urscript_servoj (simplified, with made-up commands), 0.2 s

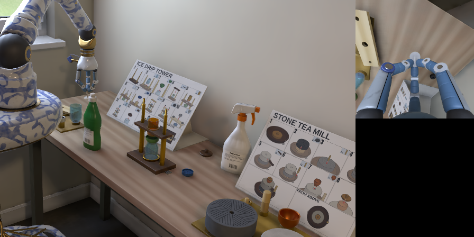R joints -41 51 -12 88 13 43 30, 506 280 778, 1 -1 -100, 99 -11 1, 6, tips 0 -11 146, 10 6 146, -9 5 146. Torso joints 495. Base. Camera -519 -1365 1441, 64 67 -37, 74 -67 8
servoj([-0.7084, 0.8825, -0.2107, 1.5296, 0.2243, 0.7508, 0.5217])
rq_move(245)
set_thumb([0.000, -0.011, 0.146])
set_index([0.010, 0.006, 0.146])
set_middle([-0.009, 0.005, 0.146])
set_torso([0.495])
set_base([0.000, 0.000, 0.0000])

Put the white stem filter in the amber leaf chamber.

servoj([-0.6862, 0.7758, -0.2514, 1.5897, 0.2296, 0.8040, 0.5653])
rq_move(255)
set_thumb([0.000, -0.003, 0.142])
set_index([0.000, 0.000, 0.140])
set_middle([0.001, -0.001, 0.140])
set_base([0.000, 0.000, -0.0002])
